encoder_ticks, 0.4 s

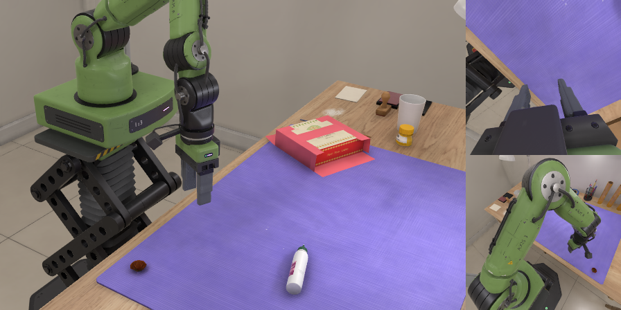R joints 0 49 -35 112 -28 22 -76, 381 -130 104, 0 0 -100, 89 -45 0, 53. Torso joints 230. Camera 966 -978 750, -45 76 -48, 85 52 3
2047,2609,1652,3320,1731,2298,1179,53,230

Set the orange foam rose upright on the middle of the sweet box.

2208,2673,1632,3208,1678,2333,1080,53,230
